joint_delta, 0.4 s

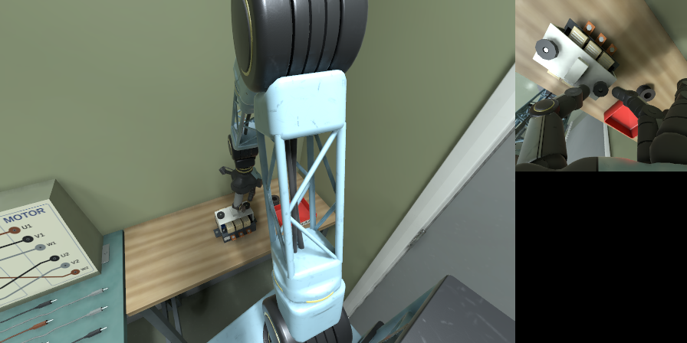R joints 13 13 -6 131 1 34 44, 499 -152 978, 2 -2 -100, 44 -90 2, 39, tips 0 -32 175, 30 124 157, 0 30 178, -30 124 158. Torso joints 489. Camera 8 153 1648, 61 -44 -66, -59 -81 0

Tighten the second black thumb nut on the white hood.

R574502577503478492113499t500500500i500500500m500501499r500501500
